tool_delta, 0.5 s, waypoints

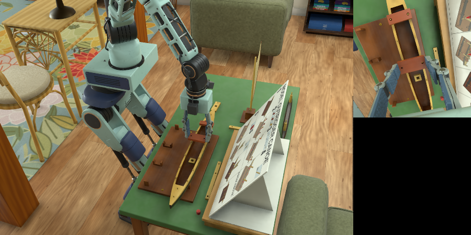R 25 874 952, 0 100 0, 94 0 -35, 63. Base. Camera 1001, -4 64 77, 100 6 0

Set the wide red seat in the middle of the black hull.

R499500510500500500490 B500500500
